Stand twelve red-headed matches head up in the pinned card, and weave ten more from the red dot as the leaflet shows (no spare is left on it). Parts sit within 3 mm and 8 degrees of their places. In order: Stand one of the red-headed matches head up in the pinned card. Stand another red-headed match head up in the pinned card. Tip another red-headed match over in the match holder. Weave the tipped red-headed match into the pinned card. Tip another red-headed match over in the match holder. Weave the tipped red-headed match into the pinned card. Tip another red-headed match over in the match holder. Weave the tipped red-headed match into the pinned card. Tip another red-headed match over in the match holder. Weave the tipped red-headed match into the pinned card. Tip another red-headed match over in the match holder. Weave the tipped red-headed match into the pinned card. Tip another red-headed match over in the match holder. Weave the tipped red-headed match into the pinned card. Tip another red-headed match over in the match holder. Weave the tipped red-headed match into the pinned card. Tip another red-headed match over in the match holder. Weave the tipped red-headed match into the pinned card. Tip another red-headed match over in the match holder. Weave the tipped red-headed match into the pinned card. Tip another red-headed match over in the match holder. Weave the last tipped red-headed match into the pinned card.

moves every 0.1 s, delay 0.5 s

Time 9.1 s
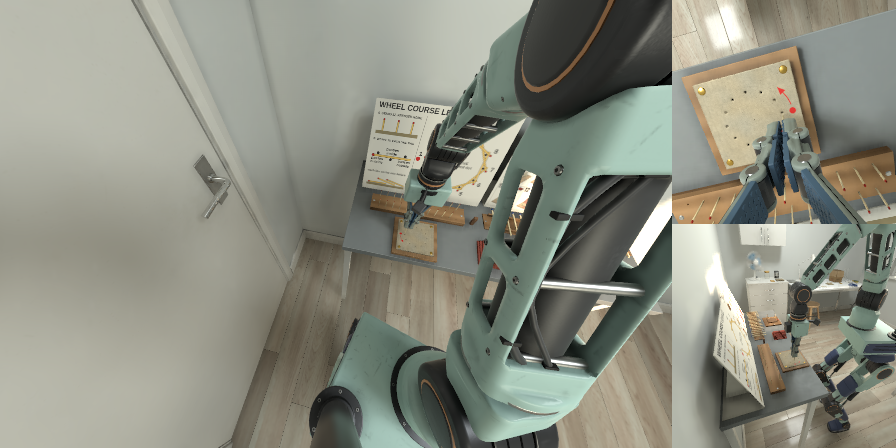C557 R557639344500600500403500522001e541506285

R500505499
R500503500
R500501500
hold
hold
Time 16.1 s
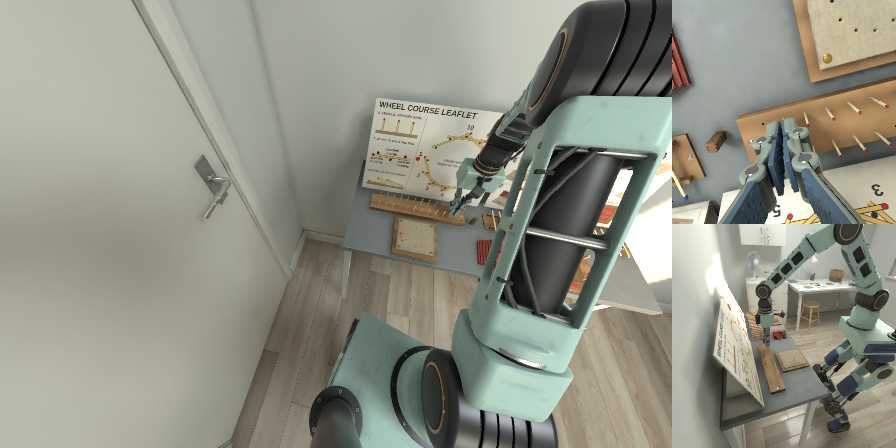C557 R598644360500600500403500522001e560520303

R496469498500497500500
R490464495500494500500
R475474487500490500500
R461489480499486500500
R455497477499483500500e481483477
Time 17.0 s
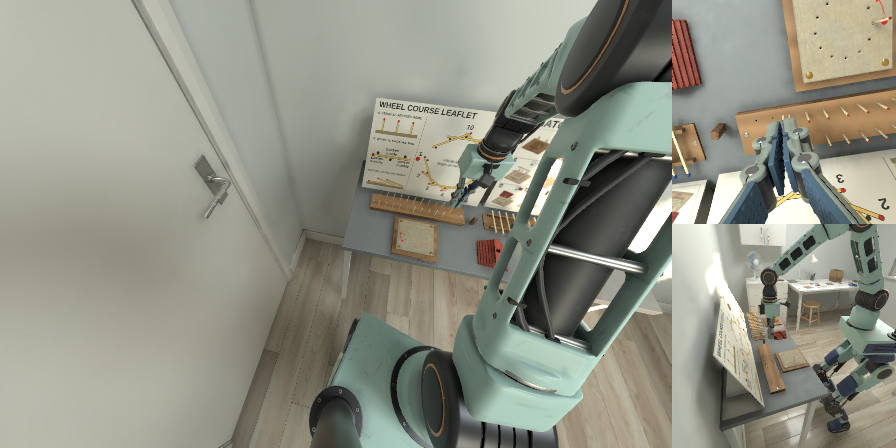C557 R590630356500600501401500510001e556511293

R466510483500490500500
R479517490500494501500
R493521496
R499519499
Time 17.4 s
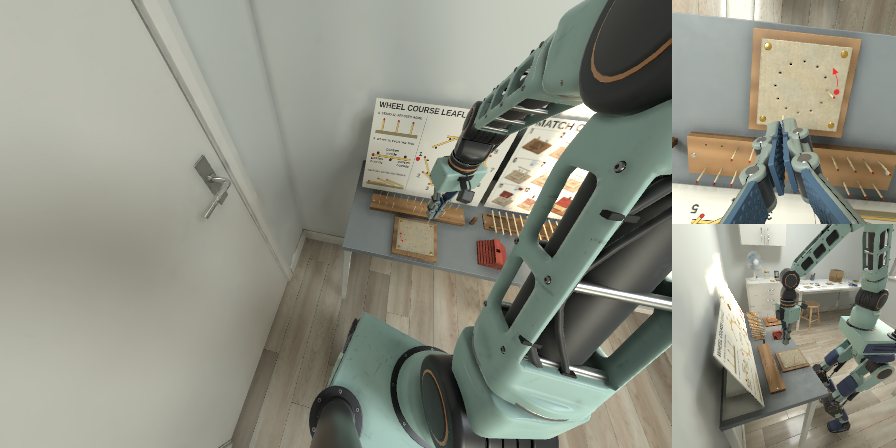C557 R567630344500600500402500480001e547503280

R500513500
R500507500
hold
R500501500
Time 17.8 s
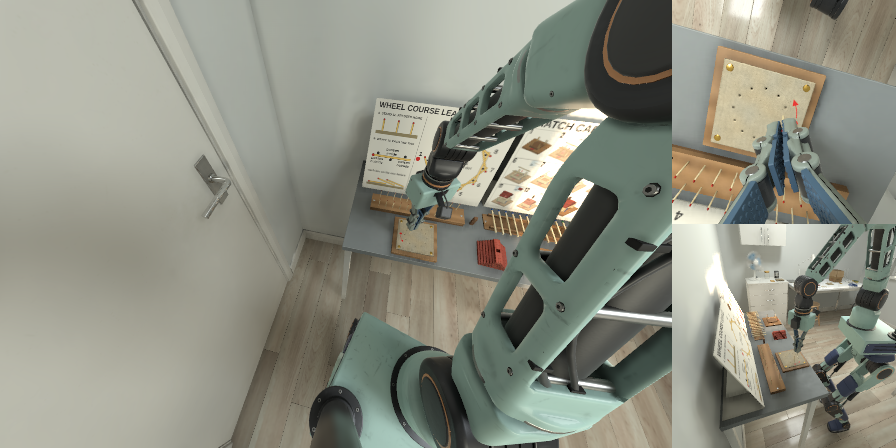C557 R557637339500600500404500470001e545503280

hold
hold
hold
R500501500
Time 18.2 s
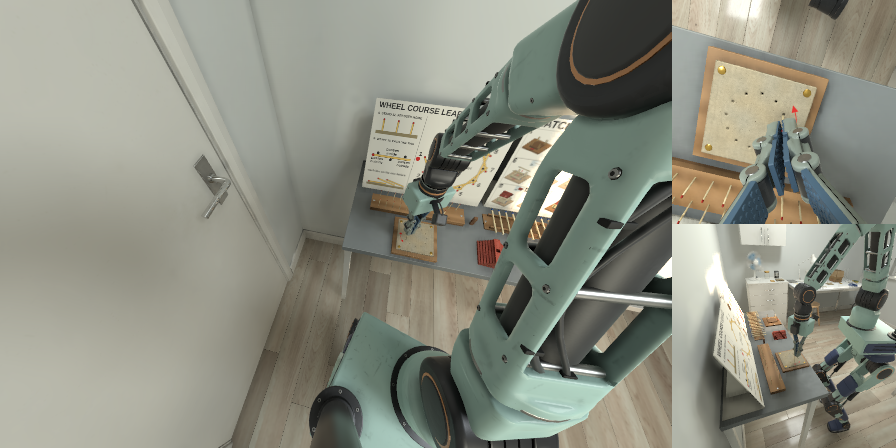C557 R557641339500600500404500471001e545504283

R500502500
R500503500
R500503500
R500503500
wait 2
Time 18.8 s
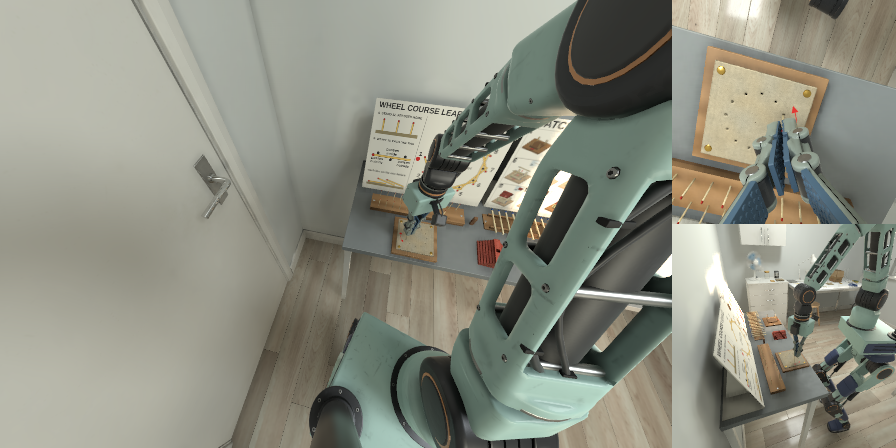C557 R557641339500600500404500471001e545504283

R499502500
R499501499
hold
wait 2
R500503500
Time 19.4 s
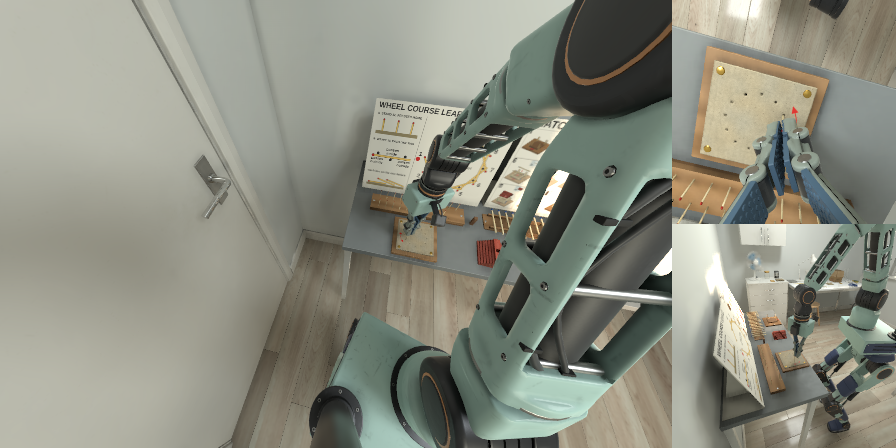C557 R557641339500600500404500471001e545504283

R500505501
R500505501
R500504500
R500504500
hold
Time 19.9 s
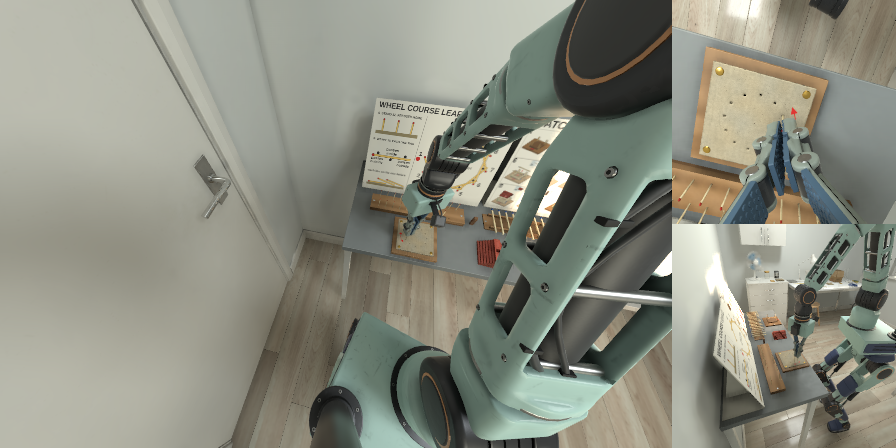C557 R557642339500600501404500471001e545504283

hold
R500500500
hold
hold
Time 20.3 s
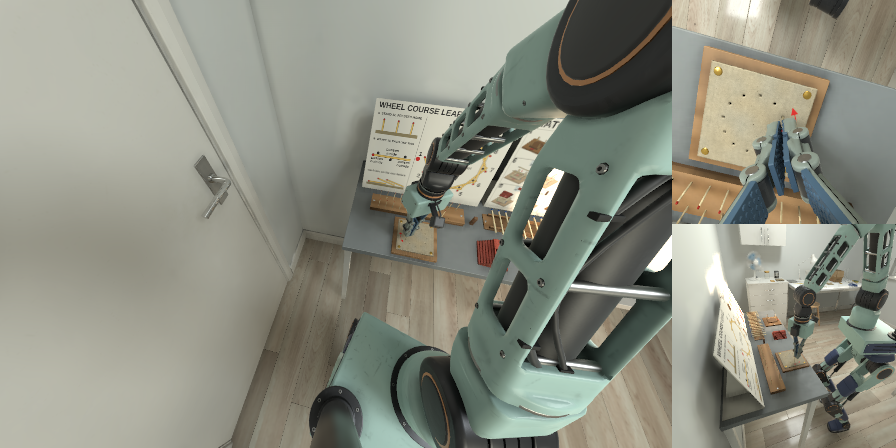C557 R557643339500600501404500471001e545505285

hold
R500500501500500500510
R500500500500500500506
hold
R500500500
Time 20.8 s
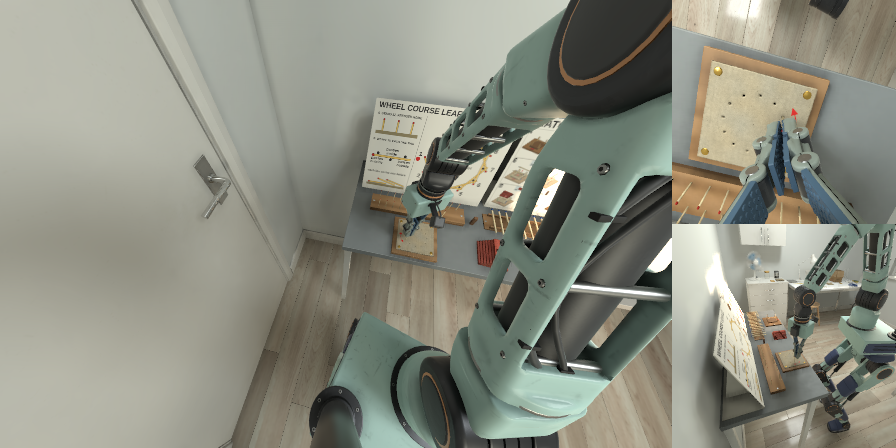C557 R557643339500600500404500471001e545505284

hold
hold
R500494500
R503487501500501500500
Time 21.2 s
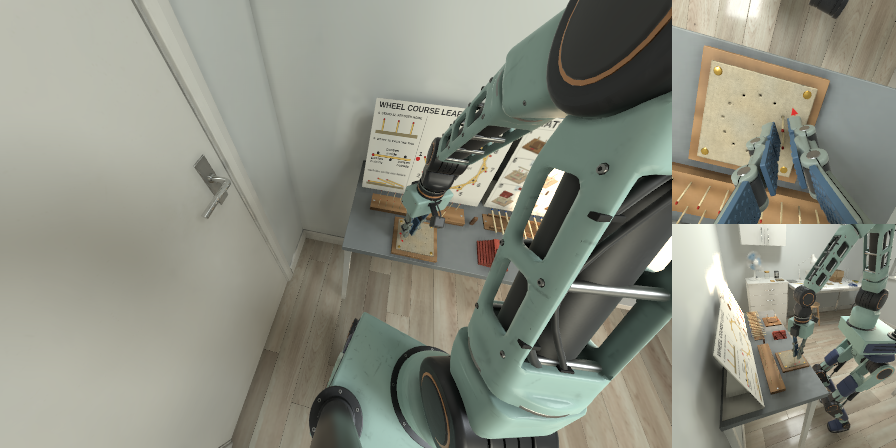C557 R557643339500600500404500471012e545505284

R515485509500505500500
R529488518500510500500
R537494524499515500500
R541498526500519500500
R542501526500520500500
R541501526500520499500
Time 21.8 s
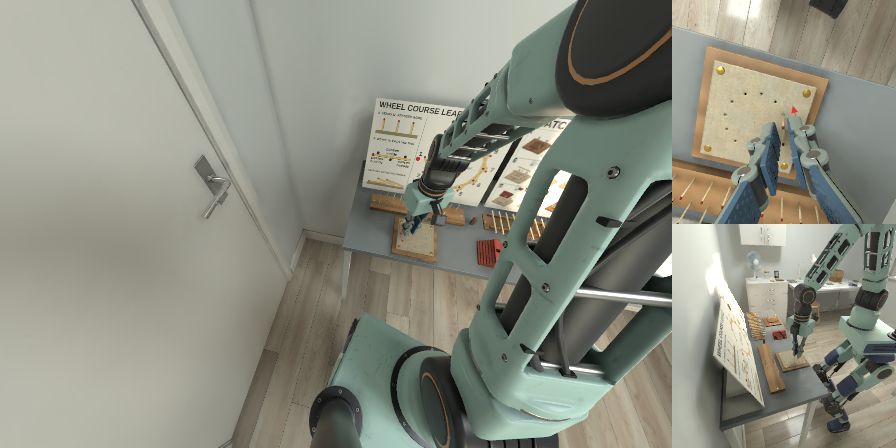C557 R558639340500600501404500472012e546504282

R539503525501518499500
R532506521501513500500
R523512514501508499500
R511517507501504499500
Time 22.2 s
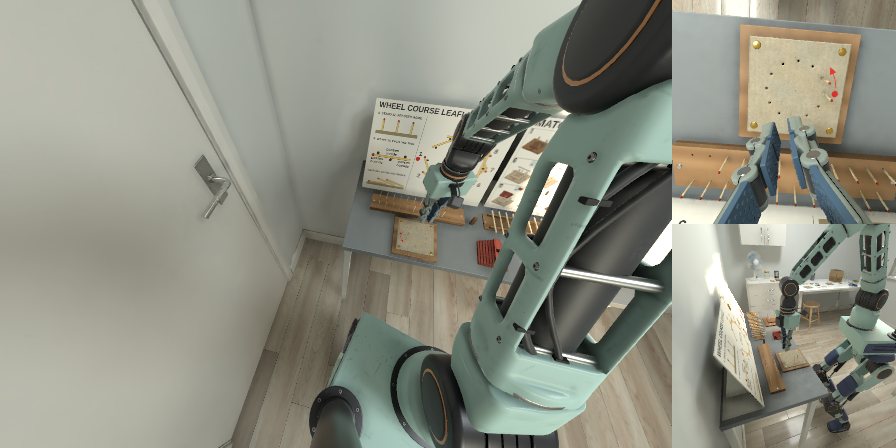C557 R575637351499600500400499496012e551509291

R503515502
R500510501
R499505500
R499502500500500500500
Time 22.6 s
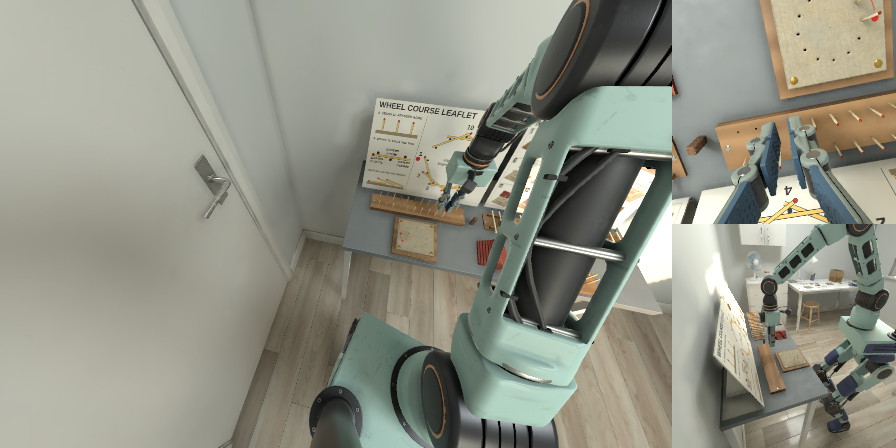C557 R590639361499600500402499520012e557517300

R500500500
hold
R500500500500500500488
hold
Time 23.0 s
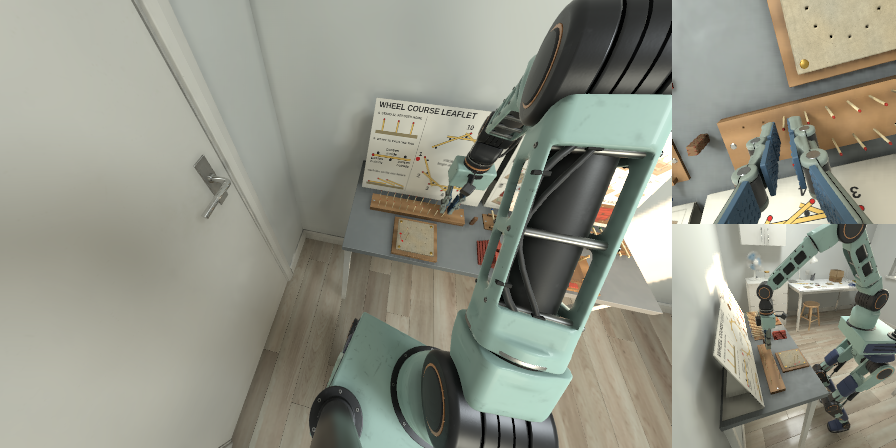C557 R592644362500600500403500522012e558519303

hold
hold
hold
hold
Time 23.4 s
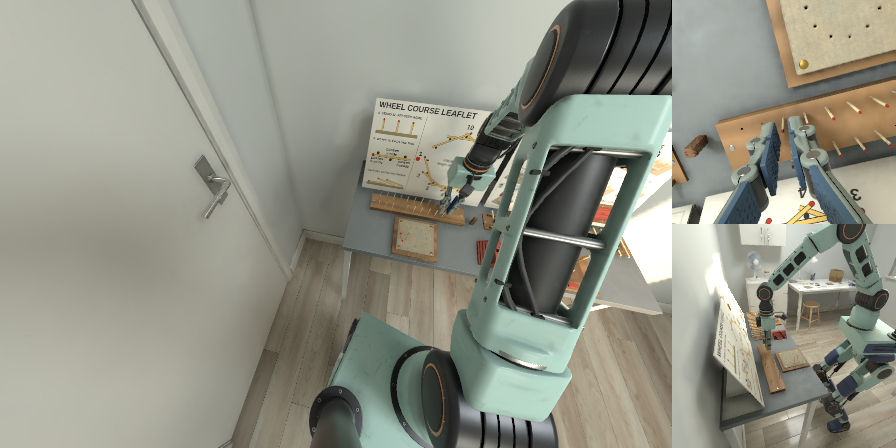C557 R592645362500600500403500522012e558519303

hold
hold
R500492500
R500482500500499500500
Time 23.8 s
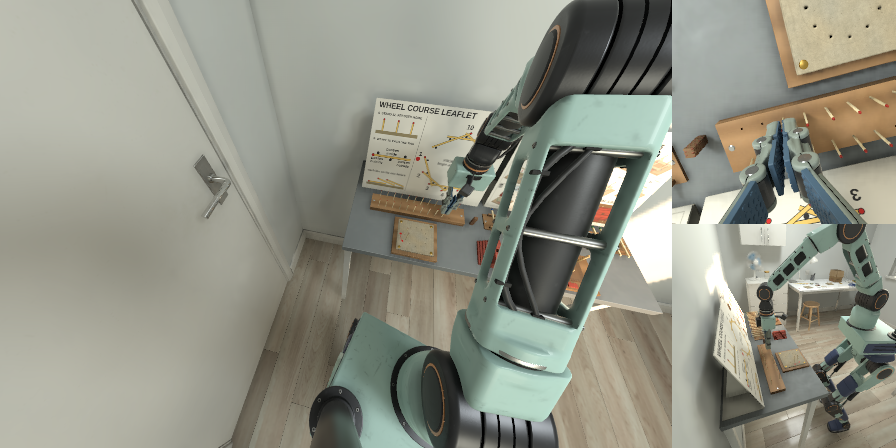C557 R592645362500600500403500522001e558519303

R498470498500495500500
R493465494500489500500
R480474484500479500500
R468488475499470500500
R462496471499465500500e488482473
R461499469499463500500
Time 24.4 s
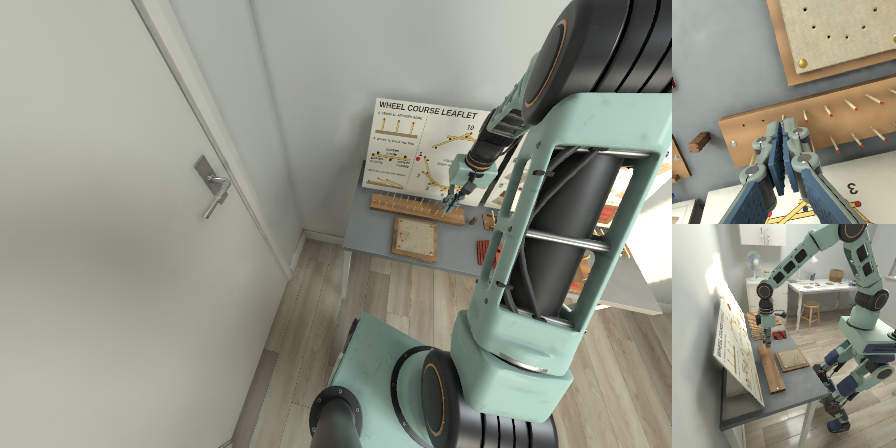C557 R592639362500600500402500521001e557516299

R460500468499463501500
R463501470499466501500
R467506474499473500500
R472512478499481500500
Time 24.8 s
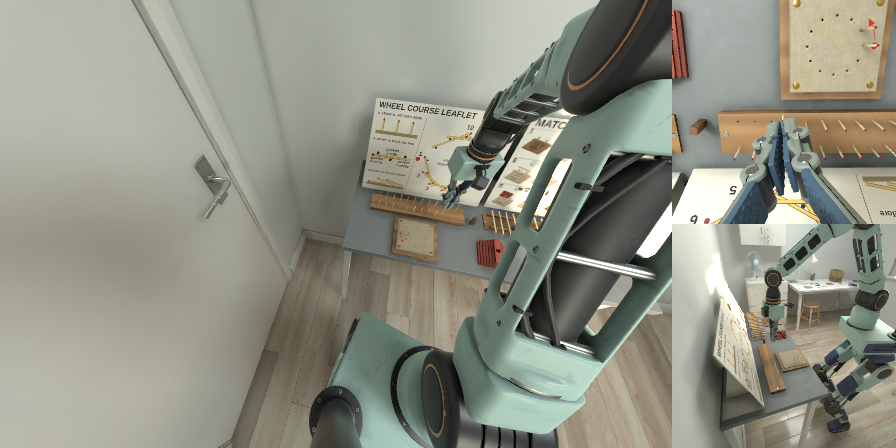C557 R582630354500600501401501485001e553507287

R484518487499490501500
R495521496
R500517500
R500511500
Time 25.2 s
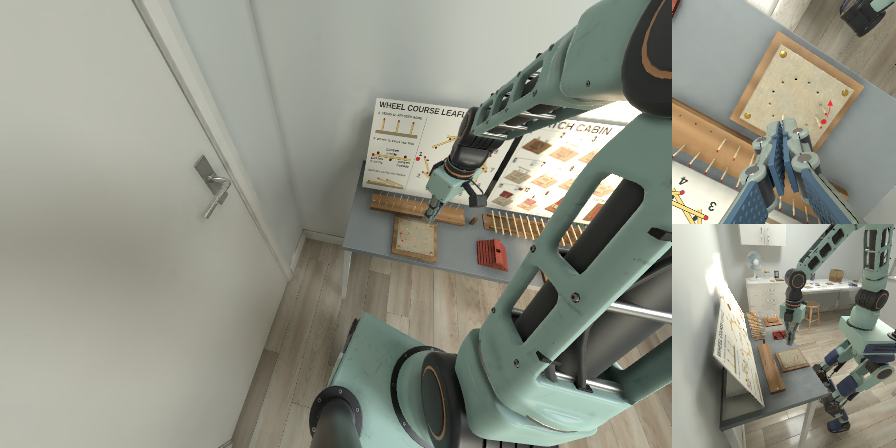C557 R565630340500600501423501436001e549501275

R500506500
R500503500
R500501500
hold
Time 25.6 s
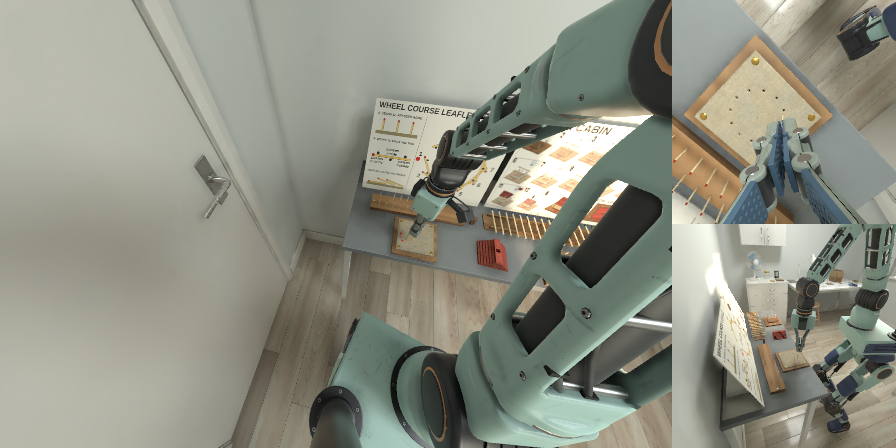C557 R559638335500600500432500427001e549502278

hold
R500502500
R499503500
R499504500
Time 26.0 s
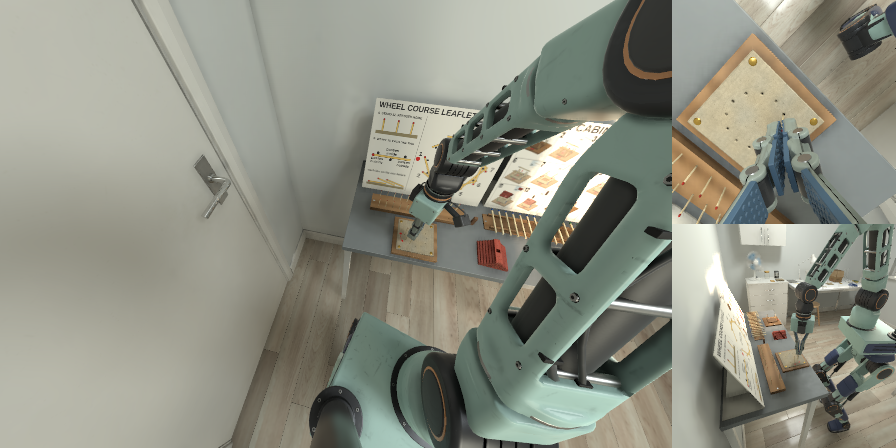C557 R559640335499600500432500427001e550503280

R500503500
hold
hold
hold
R500502500
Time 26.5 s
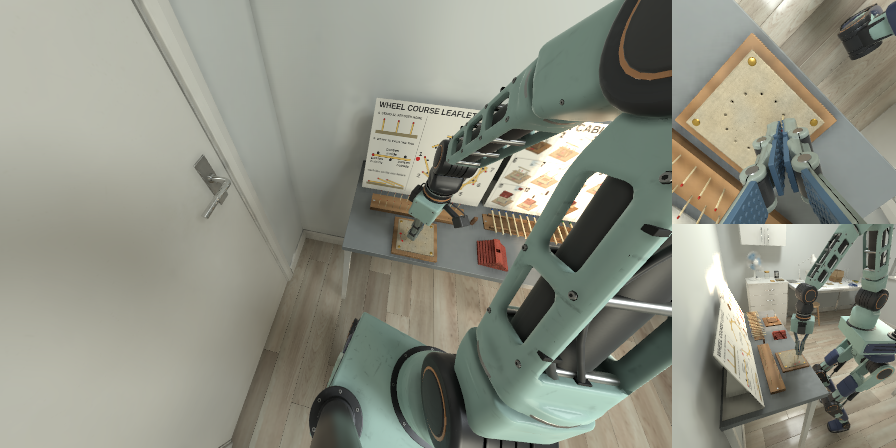C557 R559641335499600500432500427001e550503280

R500504500
R500505500
R500504500
R500504500
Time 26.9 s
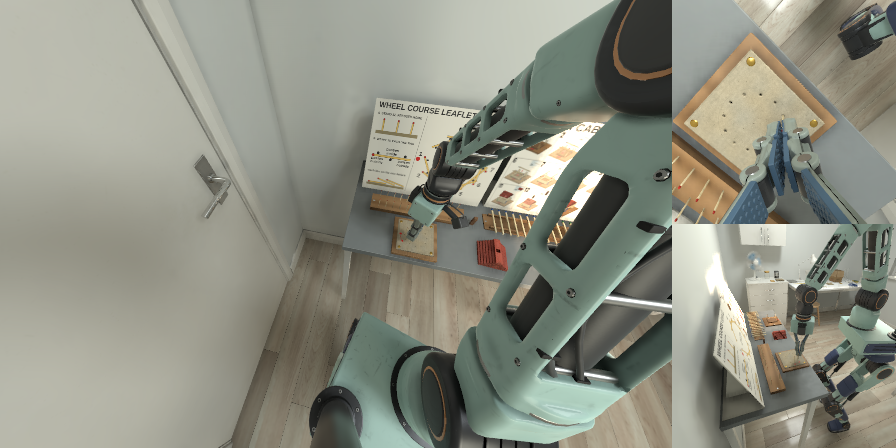C557 R559642335499600500432500427001e550503281

hold
R500504500
hold
R500500500
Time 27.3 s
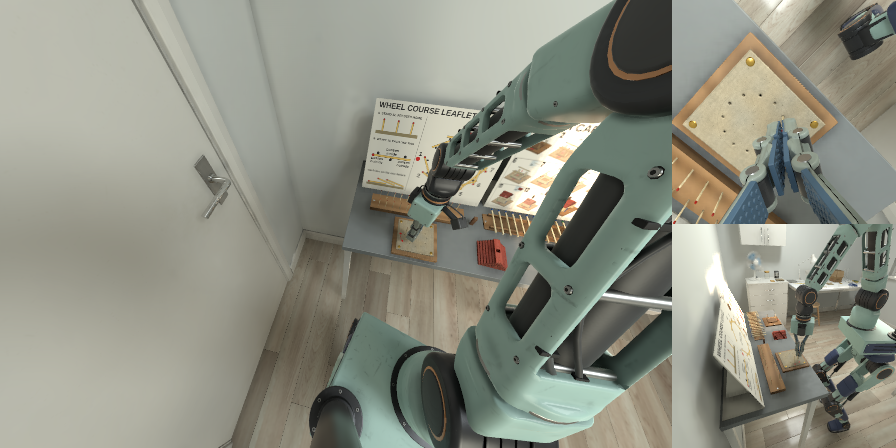C557 R559643336499600500432500427001e550504282

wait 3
R500500501500500500510
R500500501500500500506
hold
hold
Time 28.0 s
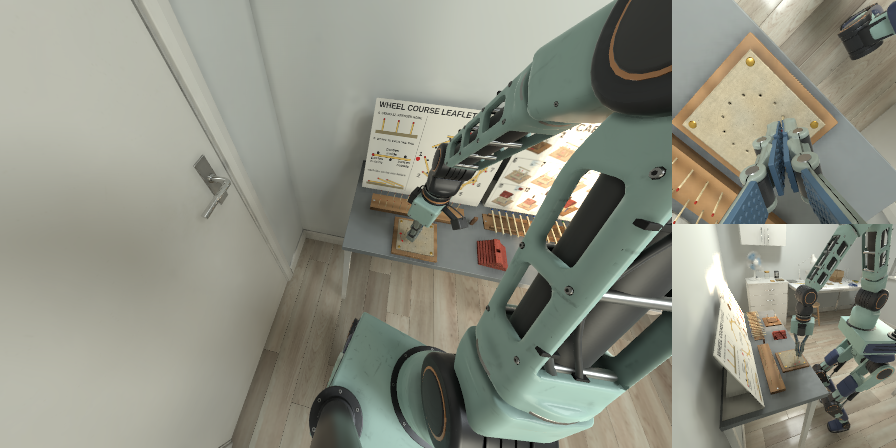C557 R559643335499600500432500427001e550504282

hold
hold
R500494499
R502488501500501500500
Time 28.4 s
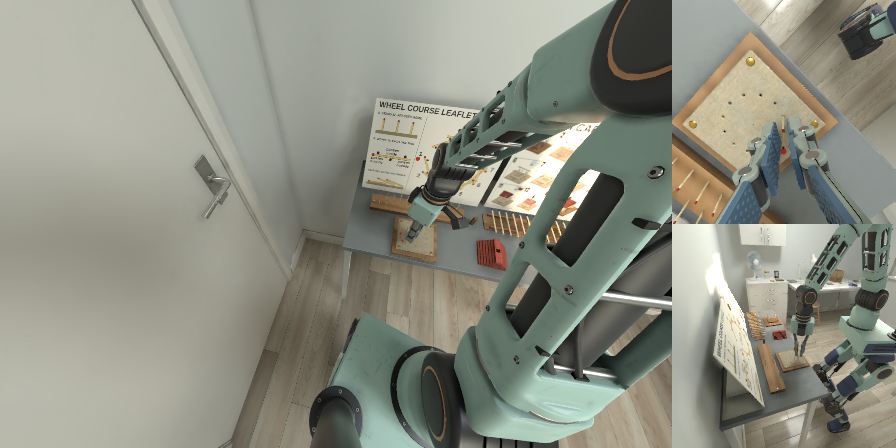C557 R559643336499600500432500427012e550504282

R512486511500510500500
R523488523500520500500
R529493530500530500500
R532498532500538500500
R532500531500540499500
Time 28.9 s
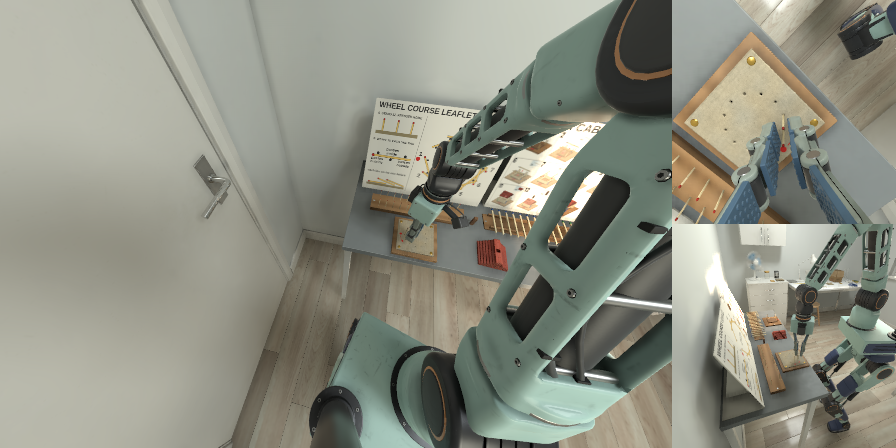C557 R559640336499600500431500427012e550503280

R531501531500539499500
R528502530501534500500
R527506527501528499500
R518512517501517499500
